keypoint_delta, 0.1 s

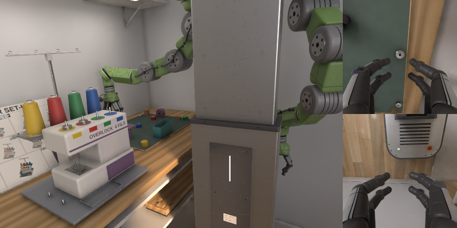R 467 586 962, 0 100 0, -88 0 48, 40, tips 18 -28 146, 18 28 147, -18 28 147, -18 -28 147. L -367 358 1292, 2 100 2, -84 1 54, 41, tips 18 28 147, 18 -28 146, -18 -27 146, -18 28 147. Base. Camera 1236, -2 27 96, 100 7 0

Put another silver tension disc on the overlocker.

R500500500504500498496500502i500500500m500500500r500500500 L501501500494500502502501498i500500500m500500500r500500500 B500500500
